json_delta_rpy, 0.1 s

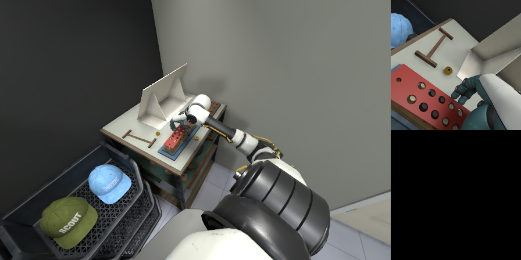R 466 -375 83, 3 0 -100, 94 33 3, 58, tips 15 10 124, 24 84 126, 6 82 125, -10 40 66, -21 39 59. Base. Head -46 45. Camera 63 -72 603, 48 -50 -72, -72 -70 1

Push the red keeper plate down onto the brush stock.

{"arm": {"grip": 0.52, "thumb": {"thumb_x": 0.0, "thumb_y": 1.2, "thumb_z": 0.0}, "index": {"index_x": 0.0, "index_y": -1.8, "index_z": 0.0}, "middle": {"middle_x": 0.0, "middle_y": -1.6, "middle_z": 0.0}}}
